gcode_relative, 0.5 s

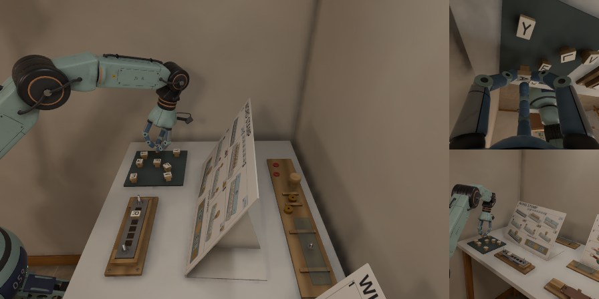R 453 275 70, -33 -4 -94, -34 -93 16, 18, tips 0 -20 147, 15 12 146, -10 6 143. Base. Camera 547 -558 618, 14 81 -58, 99 -17 1

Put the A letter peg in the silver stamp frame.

G91 G1 X-18.6 Y-107.1 Z23.7 A0.8 B-3.5 C25.6 S3.5
M100 (index) 0.4 -1.4 -0.1
